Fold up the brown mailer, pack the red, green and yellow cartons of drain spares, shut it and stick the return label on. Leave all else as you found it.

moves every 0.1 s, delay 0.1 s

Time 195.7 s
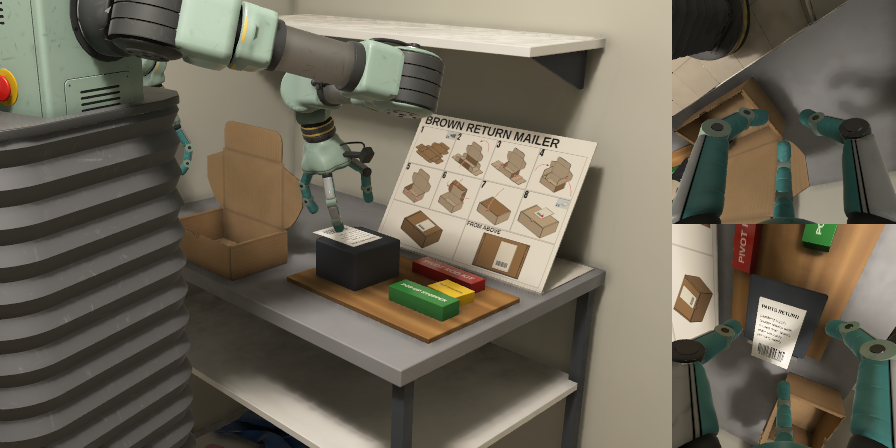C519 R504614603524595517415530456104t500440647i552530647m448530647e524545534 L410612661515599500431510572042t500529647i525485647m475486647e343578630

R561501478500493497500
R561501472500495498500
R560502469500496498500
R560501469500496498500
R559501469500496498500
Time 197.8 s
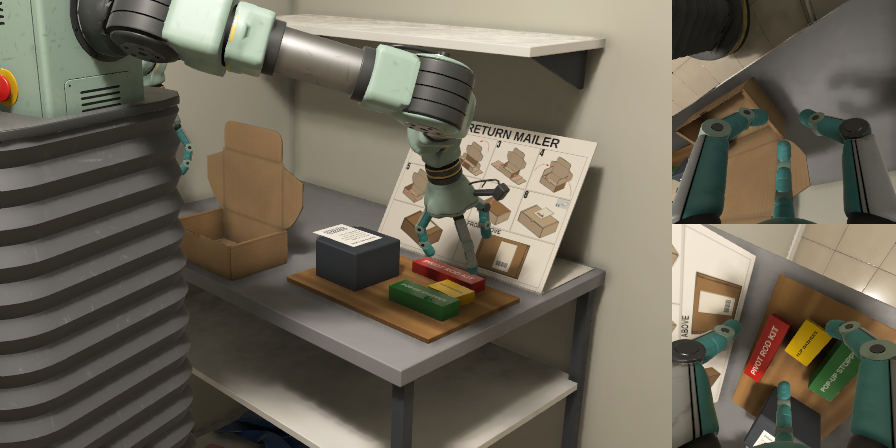C519 R556627581527594520425534444104t500440647i552530647m448530647e530545504 L410612660515599500431510572042t500529647i525485647m475486647e343578630

R499526499
R499521499
R499518499
R499515500
R498514500
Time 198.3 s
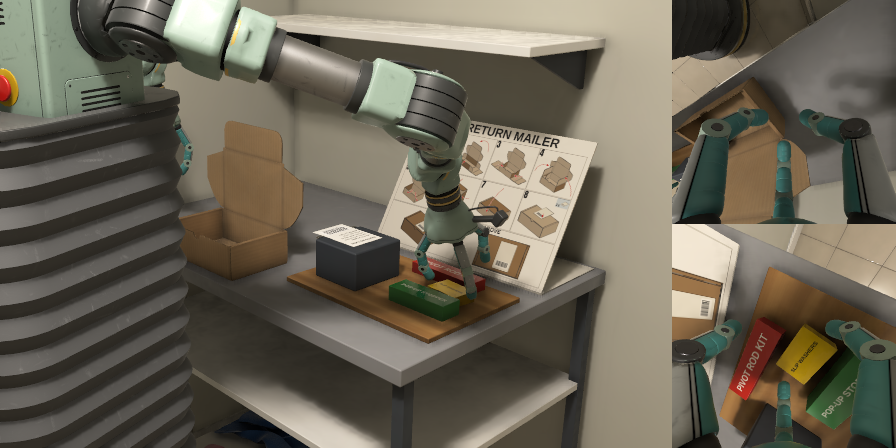C519 R556638582527594521424534444104t500440647i552530647m448530647e528551507 L410612660515599500431510572042t500529647i525485647m475486647e343578630

hold
hold
R499500499
hold
hold
Rt500506500i497498500m504498500
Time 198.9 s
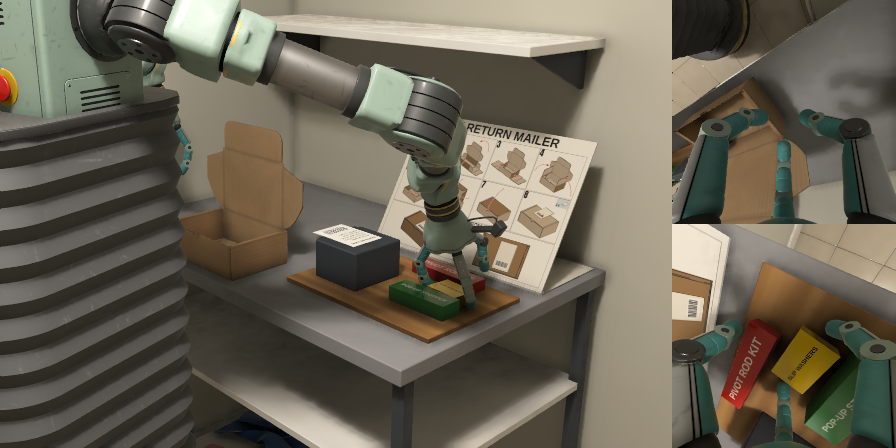C519 R556642582527594520425534444104t500440647i552530647m448530647e527553508 L410612660515599500431510572042t500529647i525485647m475486647e343578630

Rt500514500i490494500m510494500
Ri489494500
Rt500508500i489494500m510494500
Ri495498500m504498500
Rt500502500i496498500m505498500
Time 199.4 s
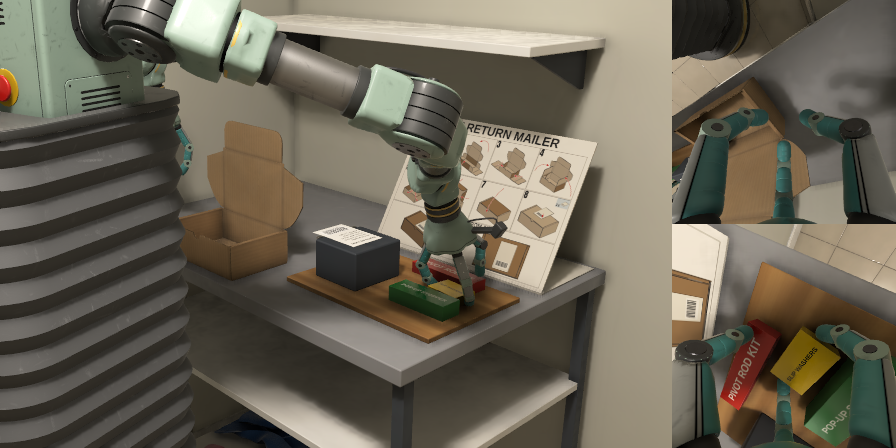C519 R556642582527594520425534444080t500453647i542524647m458524647e527553508 L410612660515599500431510572042t500529647i525485647m475486647e343578630

Rt500504500i500501500m500501500
Rt500502500i497498500m504499500
Rt500506499i490495499m510495499
Rt500511497i482490496m518490496
Rt500514497i478489495m521489495
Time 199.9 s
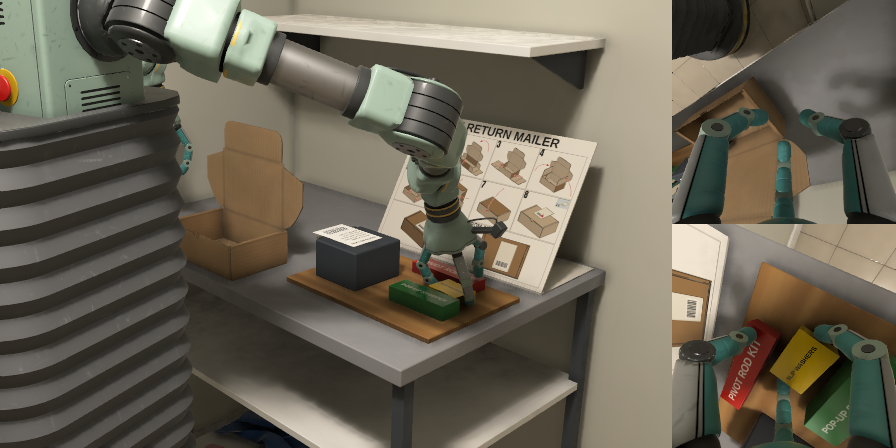C519 R556642582527594521425534444074t500458646i541522647m459522647e527553508 L410612660515599500431510572042t500529647i525485647m475486647e343578630

Rt500509498i481492496m519492496
Rt500492502i497503501m504502501
Ri498504501
Ri497504501
Ri494503500m506503500
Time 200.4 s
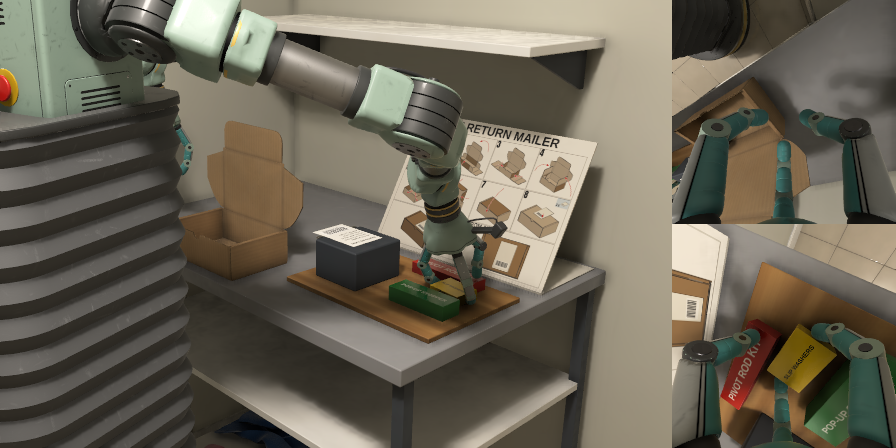C519 R556642582527594521425534444072t500459646i541520647m459520647e527553508 L410612660515599500431510572042t500529647i525485647m475486647e343578630

Ri493503499m508503499
Ri492502499
Ri491501499m509501499
Rm509500499
R499494500i490499499m510499499
R498486500i489499498m511498498
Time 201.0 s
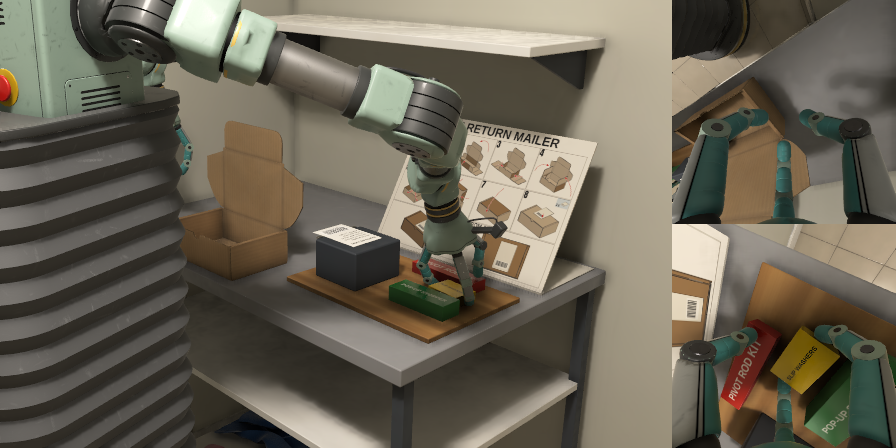C519 R556642582527594521425534444075t500457647i541524647m459524647e527553508 L410612660515599500431510572042t500529647i525485647m475486647e343578630

R497476500i488498498
R494468500m512497498
R489462500i487497498m513497498
R480456501i486497498m513496498
R471455502500499500500m514496498
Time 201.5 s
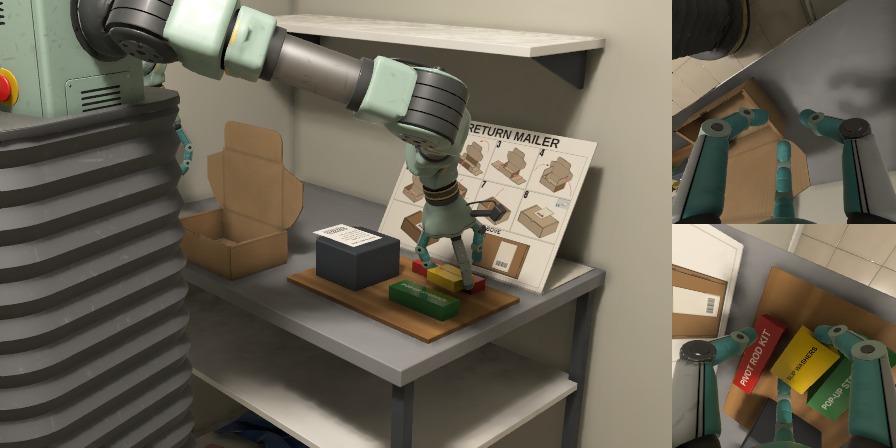C519 R555633582527594521425534444074t500457647i540523647m460523647e529549506 L410612660515599500431510572042t500529647i525485647m475486647e343578630

R460461504i485496498m515496498
R452472505499498500500
R443484506499498500500i484496498m516496498
R437492506499497500500i483496497m517496497
R434497506
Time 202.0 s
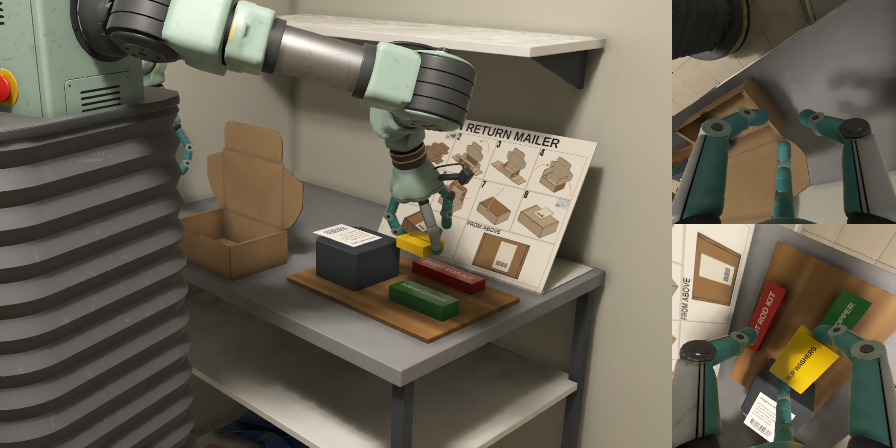C519 R539619583527594521426534443073t500457647i540522647m460522647e530544504 L410612660515599500431510572042t500529647i525485647m475486647e343578630

R433498506500498500500i482496497m518496497
R433499506500498500500
R433499506500497500500i481496497m519496497
R433498507i480496497
R433499506500497501500m520496496
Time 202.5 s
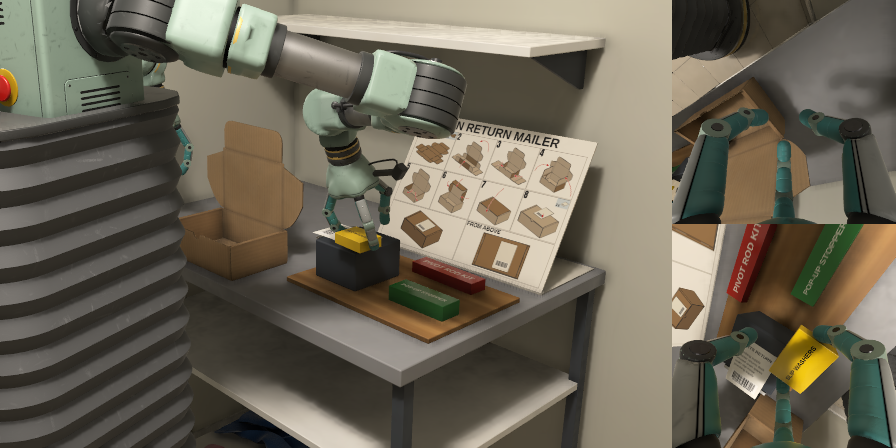C519 R511619586527594522428535440073t500457647i540522647m460521647e528548513 L410612660515599500431510572042t500529647i525485647m475486647e343578630

R433498507i479496496m521496496
R434499509500498500500
R434499514500498500500i478495496m522496496
R437500520500498500500
R441501528500498500500i477495495m523496495
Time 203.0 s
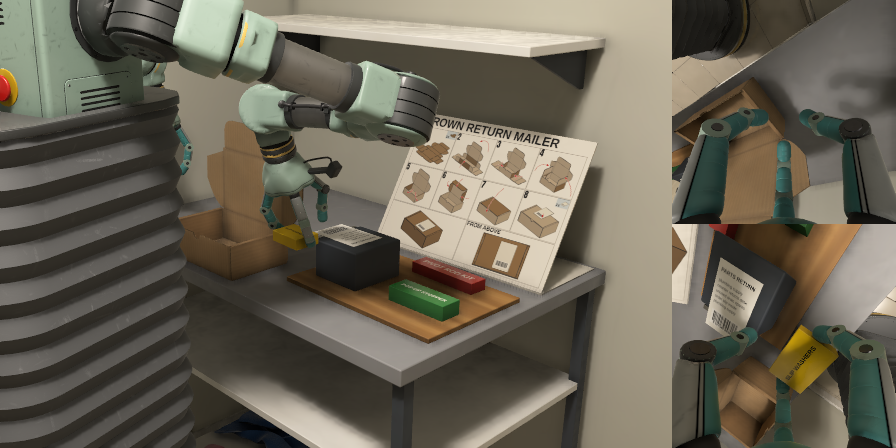C519 R483619590526594523430534438072t500457647i540522647m460521647e521555532 L410612660515599500431510572042t500529647i525485647m475486647e343578630

R446502536500498500500m524496495
R452503544
R457503549i476496495m525496495
R461503552500499500500
R463503554i475496494m526496494
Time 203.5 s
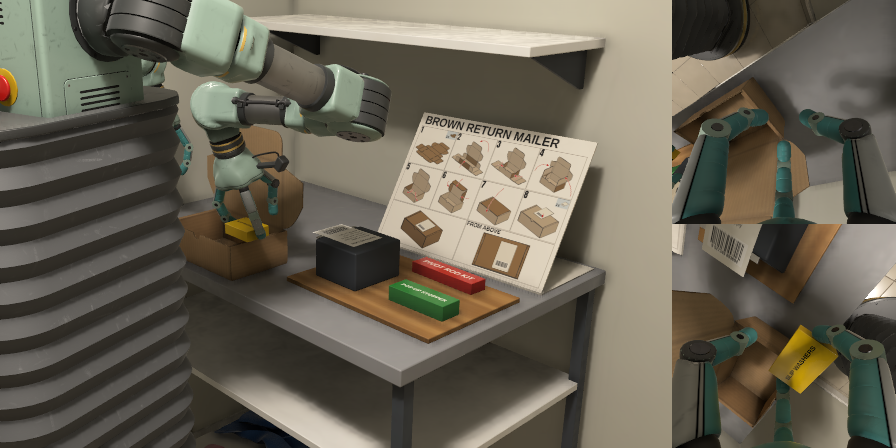C519 R460621606525594523431534436072t500457647i540521647m460521647e506559557 L410612661515599500431510572042t500529647i525485647m475486647e343578630

R464503554
R465504553501499501500i474496494m527496494
R467504550
R470503544501499500500i473496493m528496493
R477502535501499500500
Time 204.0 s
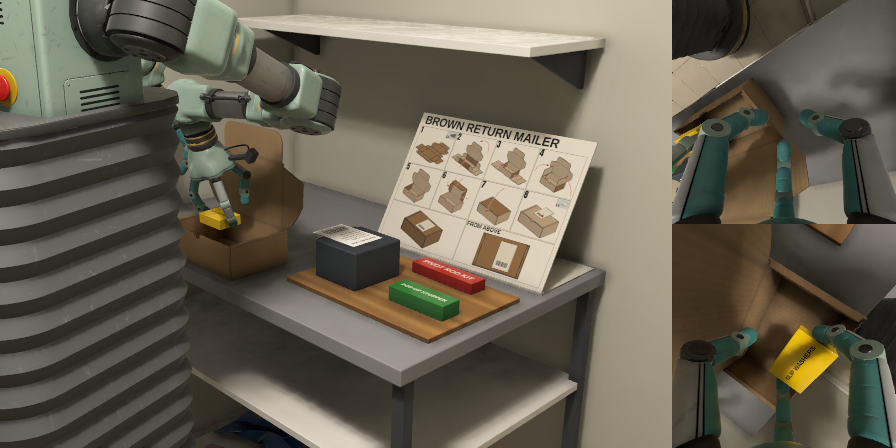C519 R445623629525594523432534435072t500457647i539521647m460521647e486560573 L410612661515599500431510572042t500529647i525485647m475486647e343578630

R484501524i472496493
R492500512m529496493
Ri472496493m530496493
Ri471496493
Ri471496492m531496492
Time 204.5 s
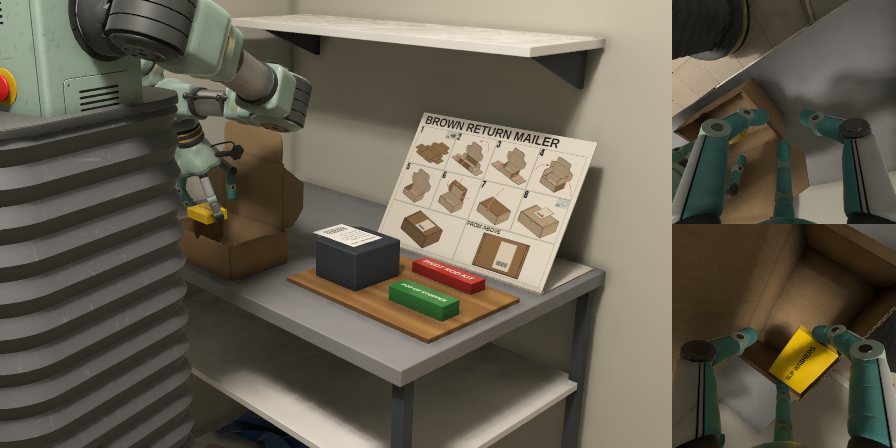C519 R438624639525594524432534435072t500457647i539521647m460521647e476560579 L410612661515599500431510572042t500529647i525485647m475486647e343578630

Ri470496492
hold
Rm532496492
Ri469496492m532496491
R502498498m533496491
Ri468496491
hold
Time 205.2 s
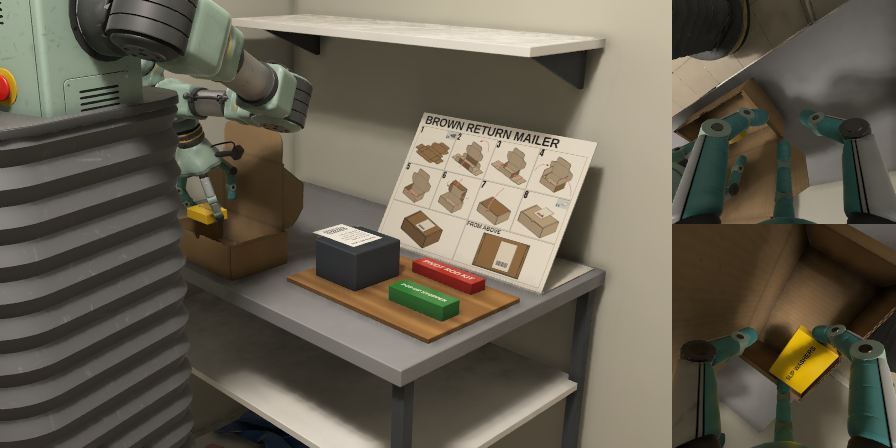C519 R438624639525594524432534435072t500457647i539521647m461522647e476560579 L410612661515599500431510572042t500529647i525485647m475486647e343578630

Rm534495490
Ri467496491
hold
Ri466496490m535494490
R500505498m535494489
R500513498
R500522498i465496490m536494489
R500526498i465496489
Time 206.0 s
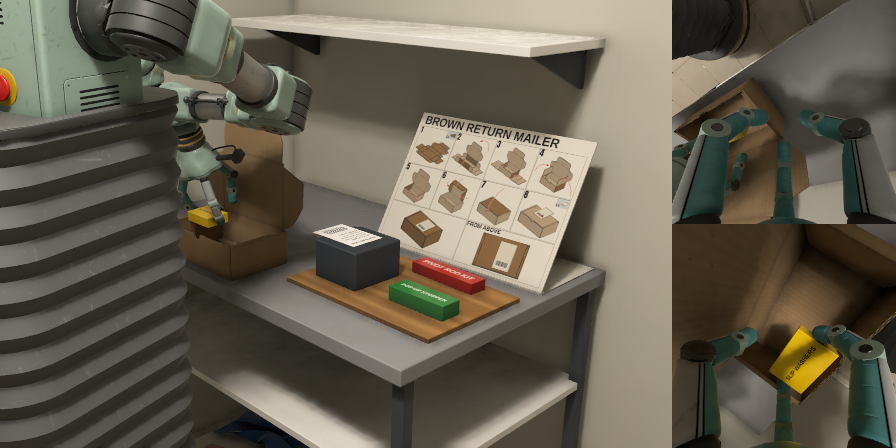C519 R439626639525594524432534435072t500457647i539521647m461522647e476561578 L410612661515599500431510572042t500529647i525485647m475486647e343578630

R500529498i464496489m537494489
R500529498m537494488
R500525498
R500519498i463495489m538493488
R500514498i463495488
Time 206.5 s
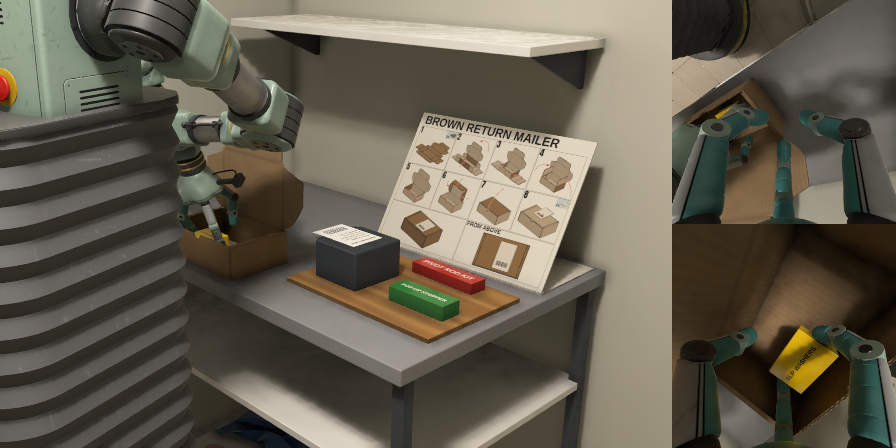C519 R438639639525594524432534435072t500457647i539522647m461522647e472568576 L410612661515599500431510572042t500529647i525485647m475486647e343578630

R500511499
R500509499i462495488m539493487
R500508499
R500506498
Ri461495487m540493487
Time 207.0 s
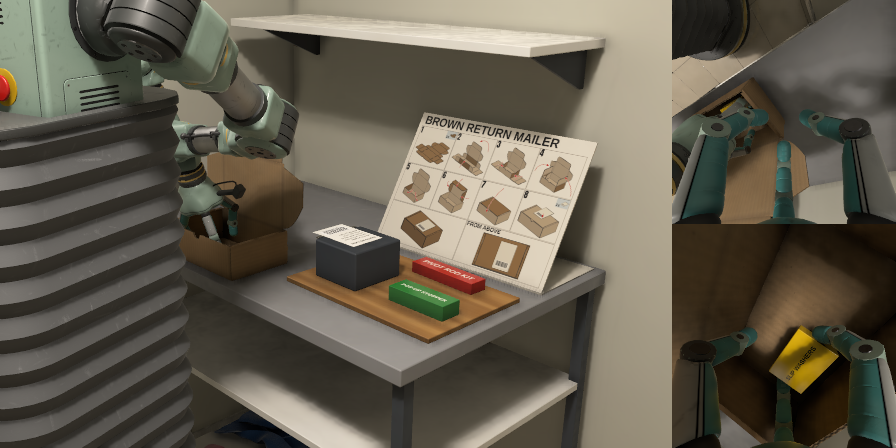C519 R438644639525594524432534435072t500457647i539521647m461522647e470570575 L410612661515599500431510572042t500529647i525485647m475486647e343578630

hold
Rm540493486
Ri460495487
Ri460495486m541492486
R501498499t500492500i465499489m535496489
Rt500490500i468501491m532498491
R501497499i470502491m531499491
R500497498i471502492m530500492
